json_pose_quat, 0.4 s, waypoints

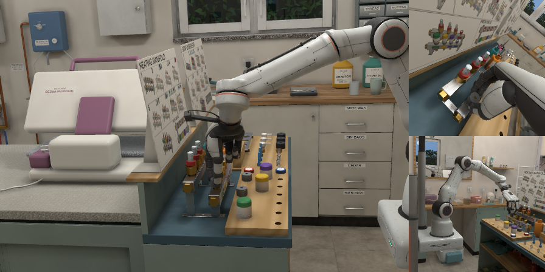R 662 36 968, 5 4 -100, 27 -96 -2, 28, tips 21 41 177, 34 90 178, 9 92 179, -14 57 94, -31 56 84. Base. Camera 450 1349 1435, 17 -95 -25, -98 -17 -5
{"arm": {"position": [0.662, 0.036, 0.968], "rotation": [0.016, -0.990, -0.136, -0.030], "gripper": 0.028, "thumb": [0.021, 0.041, 0.177], "index": [0.034, 0.090, 0.178], "middle": [0.009, 0.092, 0.179], "ring": [-0.014, 0.057, 0.094], "little": [-0.031, 0.056, 0.084]}, "base": [0.000, 0.000, 0.000]}

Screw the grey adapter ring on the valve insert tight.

{"arm": {"position": [0.662, 0.036, 0.969], "rotation": [0.010, -0.983, 0.175, -0.057], "gripper": 0.009, "thumb": [0.024, 0.071, 0.167], "index": [0.032, 0.076, 0.173], "middle": [0.008, 0.076, 0.172], "ring": [-0.014, 0.057, 0.089], "little": [-0.029, 0.057, 0.079]}, "base": [0.000, 0.000, 0.001]}
